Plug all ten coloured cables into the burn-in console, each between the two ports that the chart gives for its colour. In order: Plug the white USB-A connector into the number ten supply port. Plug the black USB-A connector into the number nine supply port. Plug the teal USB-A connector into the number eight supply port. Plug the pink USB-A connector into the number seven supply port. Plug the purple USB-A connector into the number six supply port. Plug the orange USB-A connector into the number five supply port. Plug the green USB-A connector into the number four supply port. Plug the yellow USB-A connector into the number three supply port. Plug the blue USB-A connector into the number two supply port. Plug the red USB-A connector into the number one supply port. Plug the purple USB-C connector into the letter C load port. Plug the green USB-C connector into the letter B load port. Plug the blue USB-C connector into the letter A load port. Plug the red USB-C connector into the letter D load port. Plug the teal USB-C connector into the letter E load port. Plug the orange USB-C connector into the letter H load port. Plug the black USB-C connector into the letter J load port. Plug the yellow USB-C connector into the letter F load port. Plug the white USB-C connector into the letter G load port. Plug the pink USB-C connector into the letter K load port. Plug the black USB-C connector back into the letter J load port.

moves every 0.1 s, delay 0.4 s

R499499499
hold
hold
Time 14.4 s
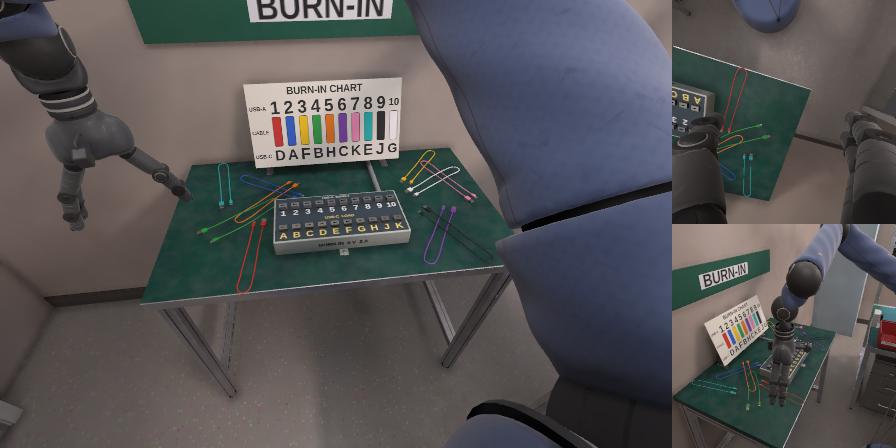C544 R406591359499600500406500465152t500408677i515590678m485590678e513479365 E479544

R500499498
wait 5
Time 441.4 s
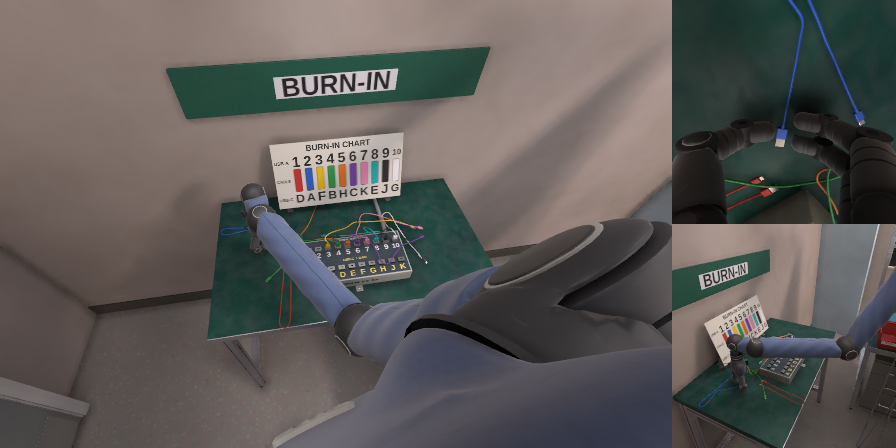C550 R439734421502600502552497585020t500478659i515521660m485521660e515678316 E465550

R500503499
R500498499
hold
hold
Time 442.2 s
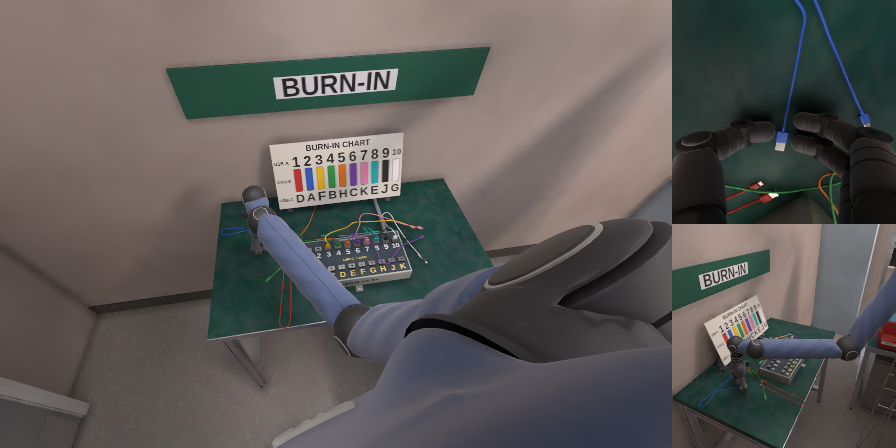C550 R439736421502600502552497585020t500478659i515521660m485521660e515678315 E465550

R499499499502500499500
R499499498503499498500t500505500i500497500m500497500
R500500498502499498500t500506500i500495500m500495500
R500500499
Rt500503500i500495500m500495500
Rt500502501i500495500m500495500
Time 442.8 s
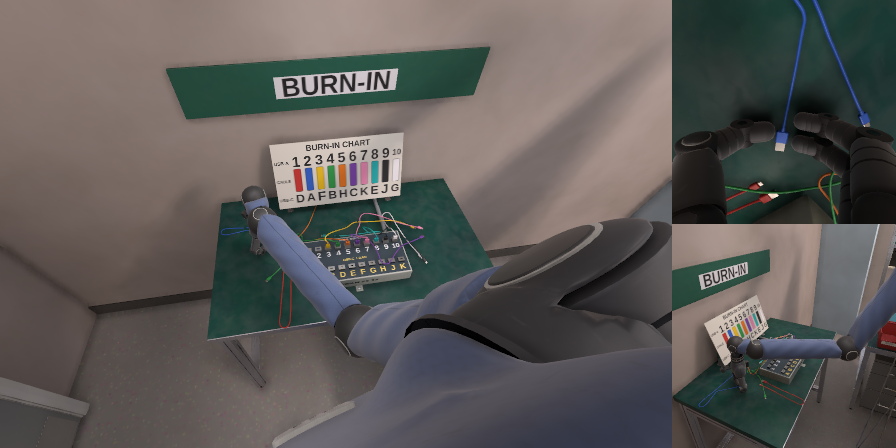C550 R439736421503600504552495585020t500478658i515521660m485521660e517678316 E465550

Rt500499501i500495500m500499500
Rt500497501i500495500m500501500
Ri500495500
R500499499i500495500
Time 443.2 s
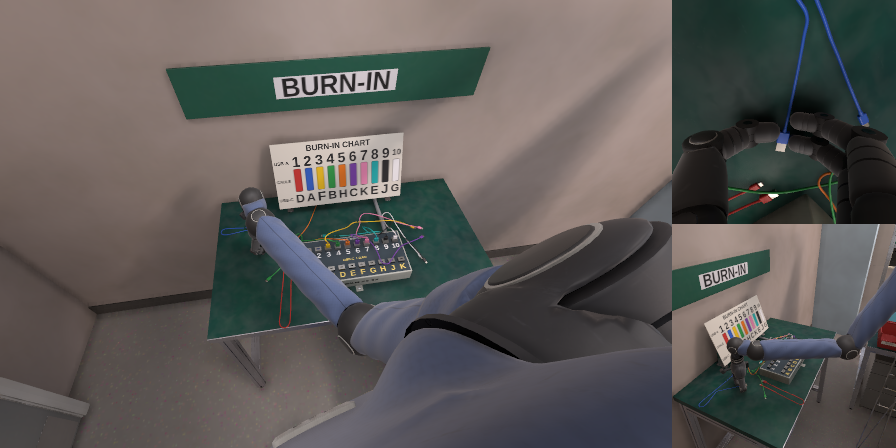C550 R439736421504600505551494586009t500484658i515515660m485515660e517678316 E465550

Ri500495500
Ri500495500
Rt500501500i500499499m500499499
Rt500504499i500498498m500497498
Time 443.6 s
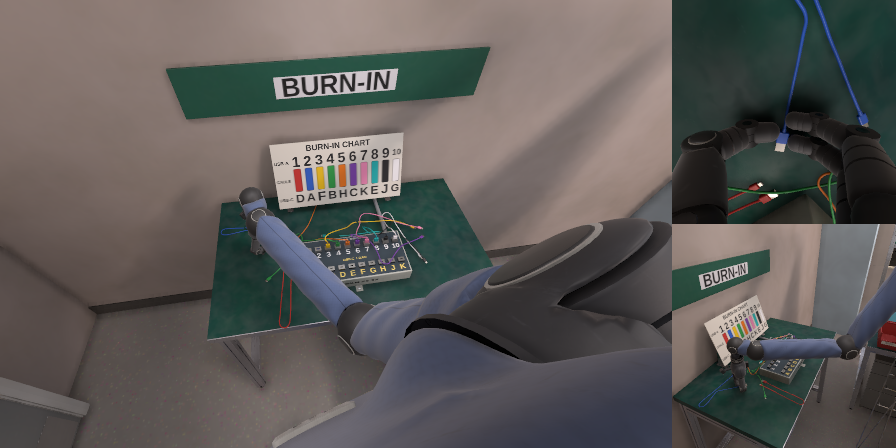C550 R439736421504600505552494585008t500483658i515510660m485516660e517678316 E465550

Rm500496499
hold
R501500499t500503499i500498499m500496499
Rt500504498
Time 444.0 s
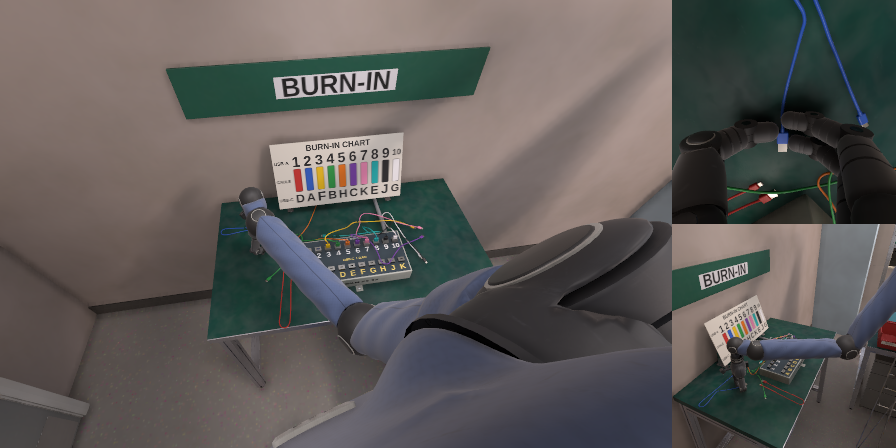C550 R439736421504600505552494586006t500482658i515506660m485516660e517678316 E465550

Rt500505498i500497498m500496498
Rm500495498
Rt500506498i500496498
hold
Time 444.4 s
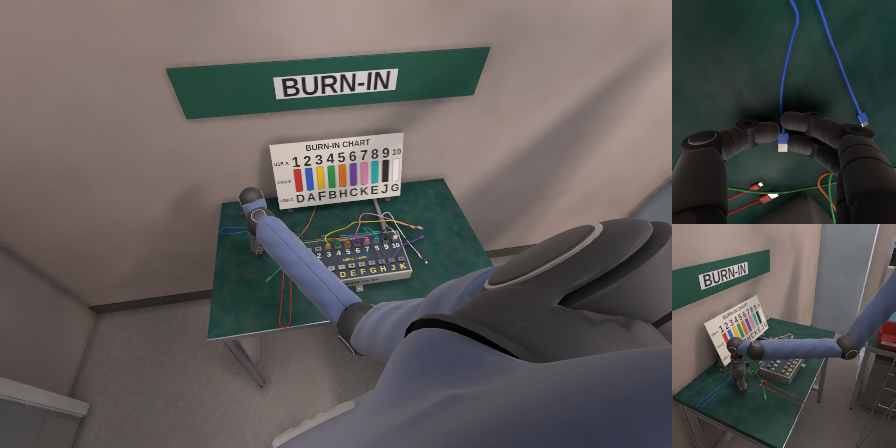C550 R439736421504600505551494586005t500483658i515506660m485515660e517678316 E465550

hold
R500498499t500507497i500496498m500493497
R500495499i500495497
R500491499501500500500t500508496m500492497
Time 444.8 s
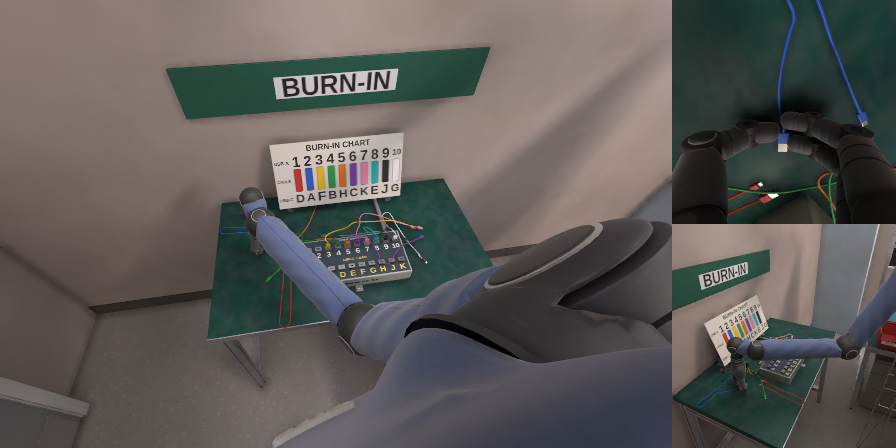C550 R439736421504600505551494586004t500484658i515505659m485515660e517678317 E465550

R500487499t500509495i500494497
R500484498m500492496
R500483498i500494497m500491496
R499488499t500509495
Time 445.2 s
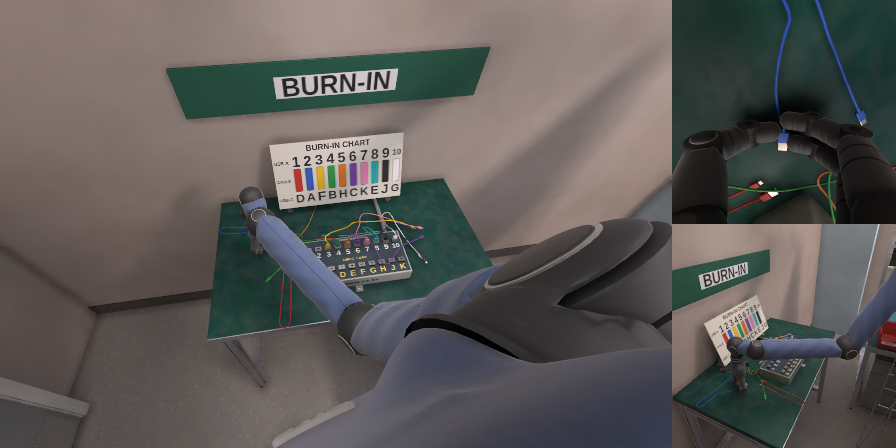C550 R439734421504600505552494585003t500484659i515504659m485514660e517678317 E465550

hold
Ri500494497
hold
R500497498
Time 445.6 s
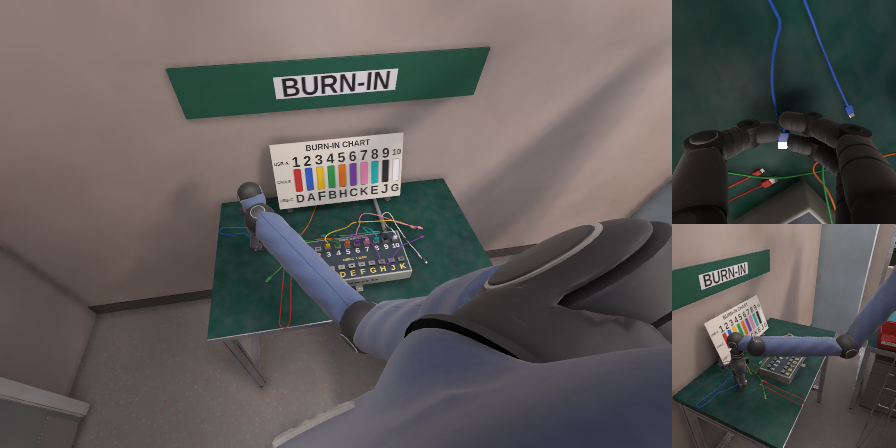C550 R439729421504600506551493585002t500485659i515504659m485514661e518678318 E465550

R501493499
R502487499
R504476500504503502500
R507466502509506504500
R516458505515510507500
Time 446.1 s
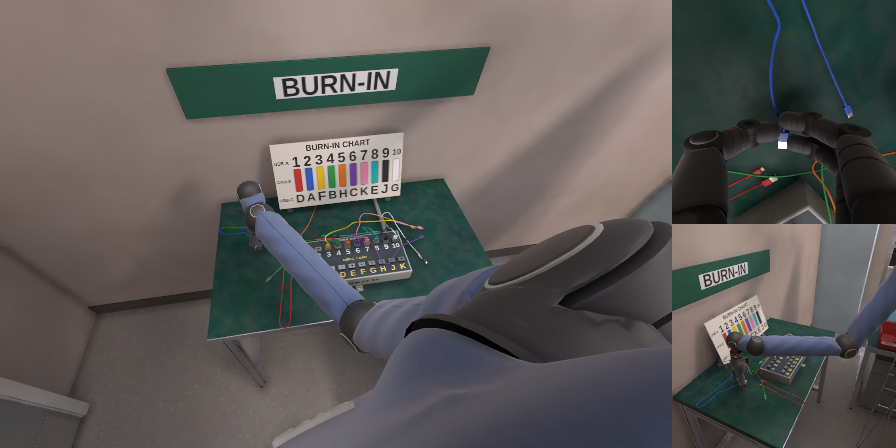C550 R439728421504600505551493585002t500485659i515503659m485514661e519677318 E465550

R523455507520513511500
R531457510523516514500
R537462512526518515500
R542467514528518516500
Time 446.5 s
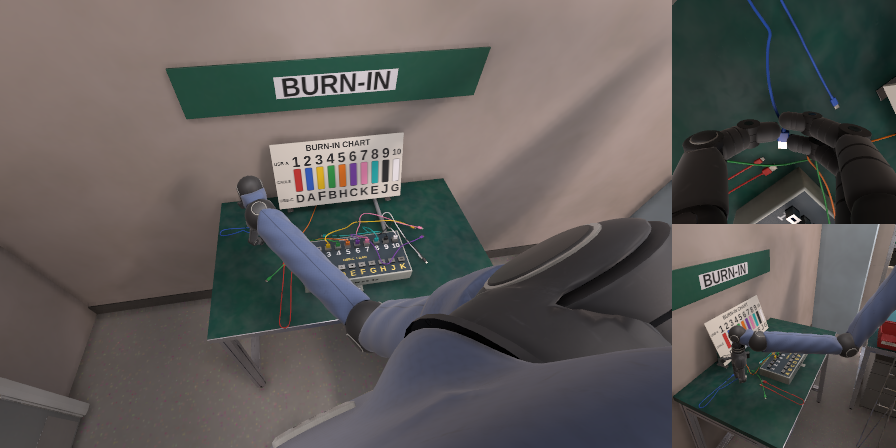C550 R441717422500599514557488581002t500485659i515503659m485514661e528679318 E465550

R545472513528517518500
R549476507527515518500e563503466
R551480498527514517500e560502458
R549488483525512515500e555501450
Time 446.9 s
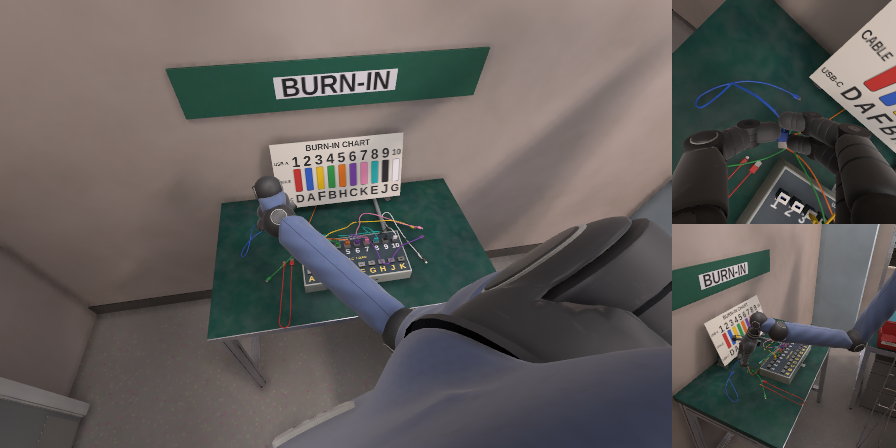C550 R454700428489586549578477558002t500485659i515503659m485514661e556682314 E465550

R543497468522510514500e547500442
R530505456519508512500e533501440
R516513450516507509500e519502442
R507525454511505506500
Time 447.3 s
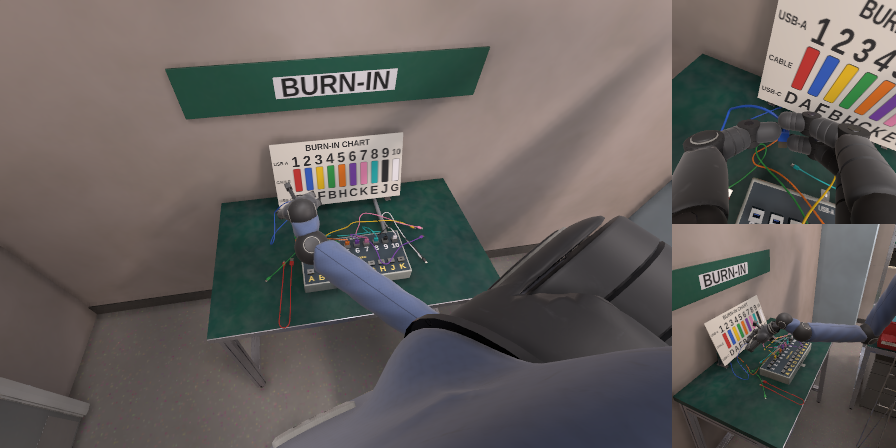C550 R474690431484558580593482532001t500485659i515502659m485515661e580682297 E465550

R502534465508503504500
R500536479505502502500
R500531489
R500521495
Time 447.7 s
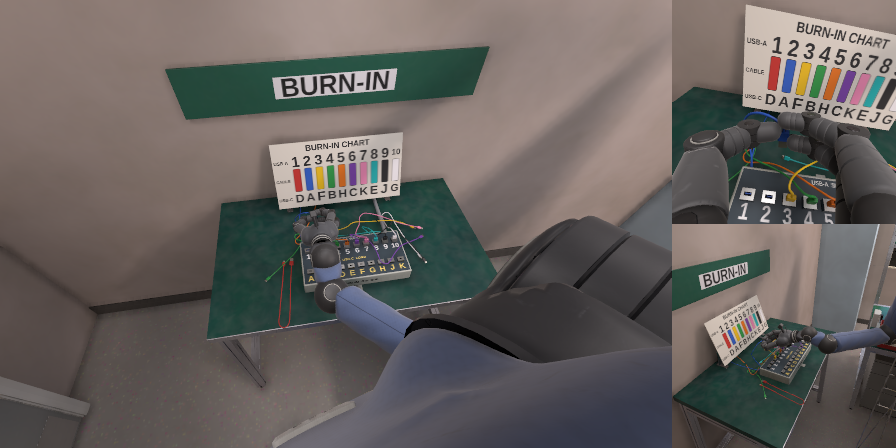C550 R484693413485536592598492519001t500485659i515502659m485515661e590683274 E465550

R500513497e503499501
R500505498
hold
hold
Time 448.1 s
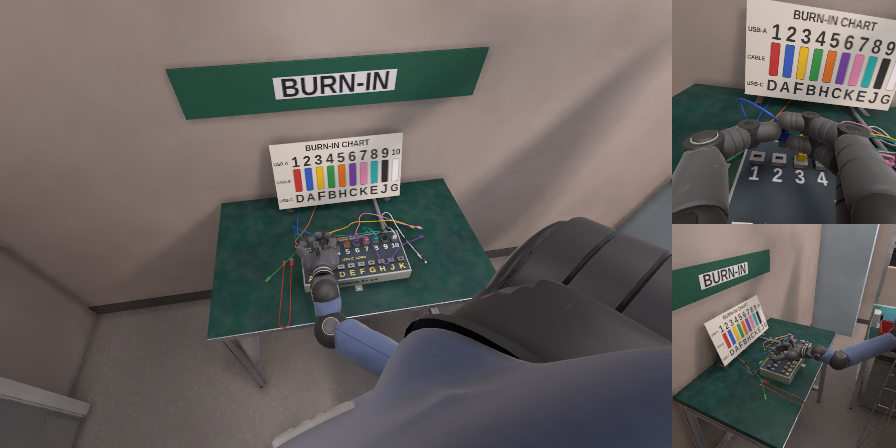C550 R485707406486530594598493517001t500485659i515502659m485515661e590683267 E465550

hold
hold
hold
R500499499
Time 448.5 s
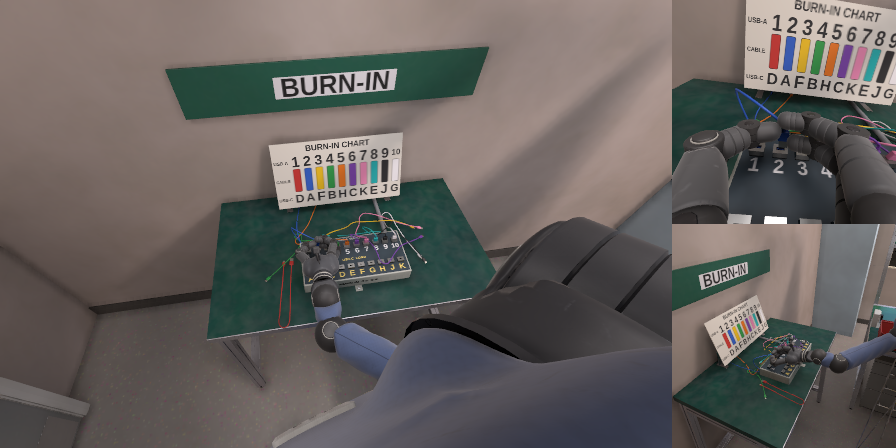C550 R485709406486530594598493517001t500485659i515502659m485515661e590683268 E465550

R499501499501499499500
R499502499501498498500
R500502499
R500503499500498499500
